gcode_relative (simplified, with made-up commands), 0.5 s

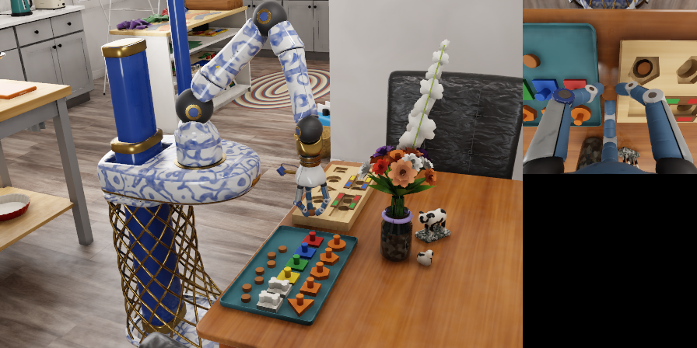R 417 3 803, 0 0 -100, 50 87 0, 20, tips 0 -19 146, 16 9 146, -15 9 146. Base. Camera 943 -1432 1604, -39 83 -41, 91 40 -6

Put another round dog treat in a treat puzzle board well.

G91 G1 X52.0 Y103.1 Z-8.9 A0.4 B0.3 C2.3 S5.3
